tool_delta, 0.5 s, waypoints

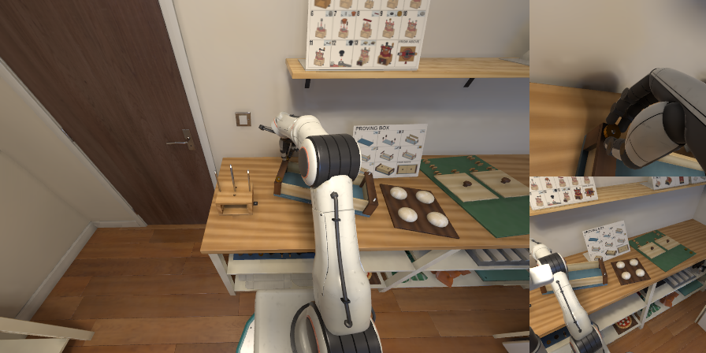R 121 607 791, -2 100 0, 52 1 85, 18, tips 20 46 176, 34 86 178, 8 86 178, -15 60 80, -31 59 72. Base. Head 0 44. Camera 1615, 0 70 72, 100 0 0

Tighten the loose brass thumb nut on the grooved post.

R500500500498499585485t503512497i498494498m500494497r500500500l501500500 B500500500
